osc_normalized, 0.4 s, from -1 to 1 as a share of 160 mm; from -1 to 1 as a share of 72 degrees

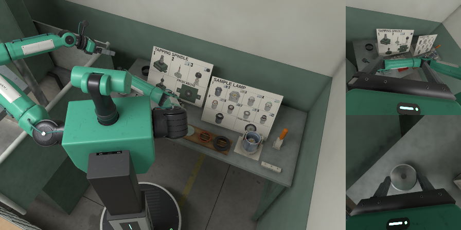R 716 39 860, 32 13 -94, 45 -89 3, 74. L 562 45 1346, 23 -78 -58, -85 -45 27, 110. Base. Camera -562 -188 2283, 59 -5 -81, -9 -100 -1

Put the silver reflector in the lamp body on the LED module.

[-0.022, -0.054, 0.479, 0.004, 0.000, -0.102, -0.16, 0.000, 0.000, 0.000, 0.000, 0.000, 0.000, -1.00, 0.000, 0.000, 0.000]
